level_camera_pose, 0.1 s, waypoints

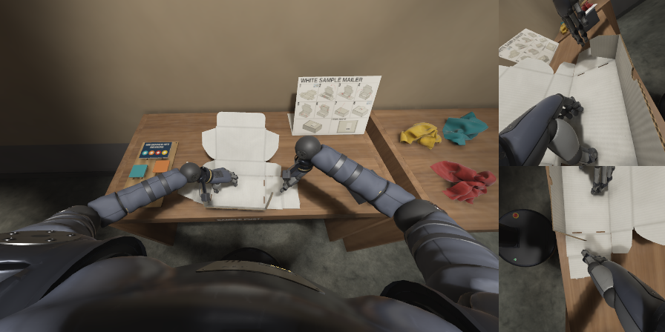R 210 597 257, 51 70 -50, -50 72 49, 28, tips 56 104 74, 26 140 101, 4 153 102, -18 145 98, -39 122 87. L -109 704 336, 0 100 1, -90 1 -43, 73, tips 15 -4 124, 21 -92 125, 4 -91 125, -12 -91 122, -28 -92 108. Base. Head 8 57. Camera 721, 0 84 54, 100 0 0
R553649314551570450450572549028t500500500i500500500m500500500r500500500l500500500 L473676334500600501410501457073t500500500i500500500m500500500r500500500l500500500 B500500500 E500500

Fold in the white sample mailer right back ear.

R556654333546566441458575552028i501503496r500499500l499501498 L472681334498600499410497457081t499501500i500501500m499488502 B500500499 E503498
